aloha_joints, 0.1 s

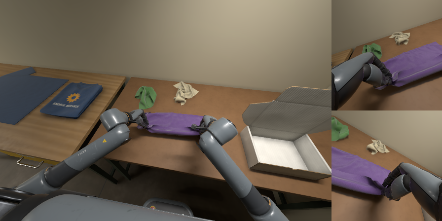R joints 3 27 -36 128 -4 -83 57, 486 -120 91, 6 14 -99, 98 -17 3, 0, tips 16 34 124, 24 51 124, 6 50 126, -13 47 121. L joints -5 49 -26 134 20 -61 62, 477 174 92, 5 -35 -94, -99 -10 -2, 0, tips 15 -37 125, 24 -51 125, 6 -51 126, -13 -48 121. Torso joints 713. Base. Head 9 49. Camera 128 12 625, 65 10 -75, 15 -99 0
[-0.093, 0.855, -0.447, 2.330, 0.349, -1.071, 1.081, 0.00, 0.015, -0.037, 0.125, 0.024, -0.051, 0.125, 0.006, -0.051, 0.126, -0.013, -0.048, 0.121, 0.045, 0.468, -0.623, 2.226, -0.065, -1.451, 0.998, 0.00, 0.016, 0.034, 0.124, 0.024, 0.051, 0.124, 0.006, 0.050, 0.126, -0.013, 0.047, 0.121, 0.713, 0.000, 0.000, 0.000, 0.151, 0.852]

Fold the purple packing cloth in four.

[-0.165, 0.863, -0.455, 2.359, 0.320, -1.048, 1.077, 0.00, 0.019, -0.062, 0.115, 0.023, -0.038, 0.120, 0.006, -0.043, 0.122, -0.013, -0.048, 0.121, -0.021, 0.485, -0.649, 2.259, -0.094, -1.432, 1.017, 0.00, 0.018, 0.053, 0.117, 0.023, 0.043, 0.121, 0.006, 0.043, 0.122, -0.013, 0.047, 0.121, 0.713, 0.000, 0.000, 0.000, 0.151, 0.852]
